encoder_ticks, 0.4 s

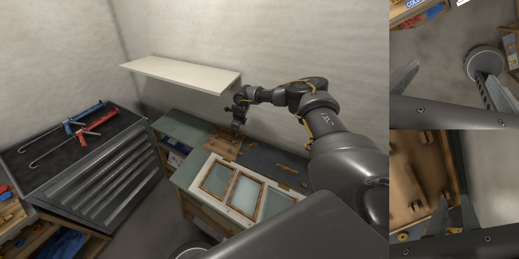R joints 94 45 -119 73 -62 -11 81, 623 -516 111, 23 -29 -93, 58 -73 37, 22. L joints -10 125 11 117 -72 30 128, 373 510 357, 0 0 -100, 0 -100 0, 110. Torso joints 860. Base. Head -21 43. Camera 127 -30 681, 68 -26 -68, -36 -93 0
3119,2560,691,2877,1343,1923,2967,22,1940,3473,2168,3377,1231,2391,3506,110,860,0,0,2048,1810,2537

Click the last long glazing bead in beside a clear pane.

3086,2525,690,2808,1369,1940,2946,22,1936,3474,2170,3374,1233,2391,3505,110,860,0,0,2048,1810,2537
